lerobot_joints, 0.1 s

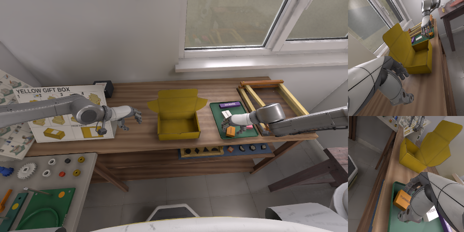R joints 64 75 -119 98 12 13 44, 532 -367 27, 7 -3 -100, 40 92 0, 58, tips 13 14 134, 25 88 135, 7 88 135, -11 88 131. L joints 56 69 -78 106 -98 23 172, 543 166 133, 8 -11 -99, -57 81 -14, 49, tips 13 -18 134, 25 -83 135, 7 -83 135, -11 -84 131. Torso joints 805. Base. Camera 132 -7 697, 62 -5 -78, -8 -100 0
{"right_j1.pos": 63.9, "right_j2.pos": 75.4, "right_j3.pos": -118.7, "right_j4.pos": 98.0, "right_j5.pos": 11.8, "right_j6.pos": 12.5, "right_j7.pos": 44.0, "right_grip.pos": 56, "right_thumb_x.pos": 12.6, "right_thumb_y.pos": 14.0, "right_thumb_z.pos": 133.9, "right_index_x.pos": 24.8, "right_index_y.pos": 88.0, "right_index_z.pos": 135.1, "right_middle_x.pos": 6.6, "right_middle_y.pos": 87.7, "right_middle_z.pos": 135.0, "right_ring_x.pos": -11.2, "right_ring_y.pos": 88.2, "right_ring_z.pos": 131.3, "left_j1.pos": 55.7, "left_j2.pos": 68.6, "left_j3.pos": -77.7, "left_j4.pos": 106.1, "left_j5.pos": -97.9, "left_j6.pos": 22.9, "left_j7.pos": 172.3, "left_grip.pos": 47, "left_thumb_x.pos": 13.3, "left_thumb_y.pos": -18.4, "left_thumb_z.pos": 134.1, "left_index_x.pos": 24.9, "left_index_y.pos": -83.2, "left_index_z.pos": 135.5, "left_middle_x.pos": 6.7, "left_middle_y.pos": -83.3, "left_middle_z.pos": 135.3, "left_ring_x.pos": -11.1, "left_ring_y.pos": -83.7, "left_ring_z.pos": 131.1, "t1.pos": 804.6, "forward.pos": 0.0, "left.pos": 0.0, "turn_left.pos": 0.0}

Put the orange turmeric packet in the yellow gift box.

{"right_j1.pos": 62.1, "right_j2.pos": 74.8, "right_j3.pos": -117.2, "right_j4.pos": 97.2, "right_j5.pos": 12.0, "right_j6.pos": 12.2, "right_j7.pos": 43.1, "right_grip.pos": 51, "right_thumb_x.pos": 13.1, "right_thumb_y.pos": 17.5, "right_thumb_z.pos": 133.9, "right_index_x.pos": 24.8, "right_index_y.pos": 84.5, "right_index_z.pos": 135.1, "right_middle_x.pos": 6.6, "right_middle_y.pos": 84.7, "right_middle_z.pos": 135.0, "right_ring_x.pos": -11.2, "right_ring_y.pos": 84.7, "right_ring_z.pos": 131.3, "left_j1.pos": 55.7, "left_j2.pos": 68.6, "left_j3.pos": -77.8, "left_j4.pos": 106.0, "left_j5.pos": -97.8, "left_j6.pos": 22.9, "left_j7.pos": 172.2, "left_grip.pos": 47, "left_thumb_x.pos": 13.4, "left_thumb_y.pos": -18.9, "left_thumb_z.pos": 134.0, "left_index_x.pos": 24.9, "left_index_y.pos": -83.3, "left_index_z.pos": 135.5, "left_middle_x.pos": 6.7, "left_middle_y.pos": -83.3, "left_middle_z.pos": 135.3, "left_ring_x.pos": -11.1, "left_ring_y.pos": -83.1, "left_ring_z.pos": 131.1, "t1.pos": 804.6, "forward.pos": 0.0, "left.pos": 0.0, "turn_left.pos": 0.0}
